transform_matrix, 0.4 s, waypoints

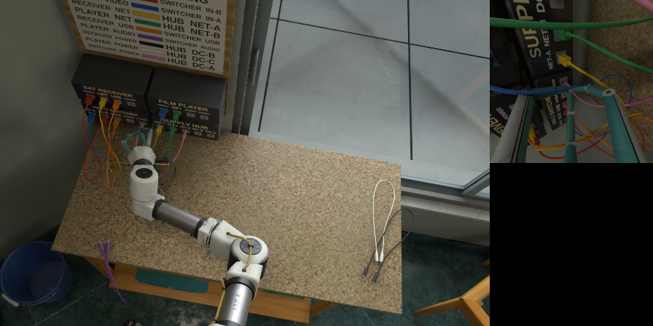R 772 129 183, 81 30 -50, -58 51 -64, 6, tips 0 -13 200, 7 2 198, -7 2 199. Base. Camera 99 -202 1419, 45 -3 -89, 11 -99 8
matrix: -0.063 -0.576 0.815 0.772 -0.808 0.509 0.298 0.129 -0.586 -0.639 -0.497 0.183; gripper: 0.006; thumb: 0.000 -0.013 0.200; index: 0.007 0.002 0.198; middle: -0.007 0.002 0.199
base: 0.000 0.000 0.000

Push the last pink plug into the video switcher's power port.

matrix: -0.065 -0.347 0.936 0.778 -0.805 0.572 0.156 0.128 -0.590 -0.743 -0.317 0.183; gripper: 0.000; thumb: 0.000 -0.013 0.199; index: -0.005 0.000 0.194; middle: 0.005 0.000 0.194
